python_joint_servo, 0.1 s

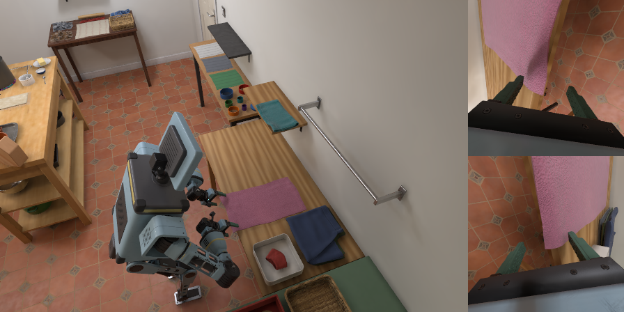R joints 79 36 -101 131 -3 -95 9, 403 -117 756, 73 0 -69, 69 0 73, 85. L joints 78 35 -101 131 -2 -97 8, 404 116 755, 72 1 -69, -69 0 -72, 86. Torso joints 390. Base. Camera 190 -980 2349, 20 65 -73, 94 -33 -4
right.servo_j([1.371, 0.625, -1.761, 2.293, -0.044, -1.664, 0.151])
right.gripper.move(0.085)
left.servo_j([1.370, 0.609, -1.760, 2.283, -0.037, -1.686, 0.148])
left.gripper.move(0.086)
torso.move(0.390)
base.move(0.000, 0.000, 0.000)

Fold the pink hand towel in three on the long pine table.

right.servo_j([1.360, 0.624, -1.786, 2.275, -0.130, -1.657, 0.168])
right.gripper.move(0.082)
left.servo_j([1.361, 0.610, -1.788, 2.272, -0.129, -1.687, 0.163])
left.gripper.move(0.084)
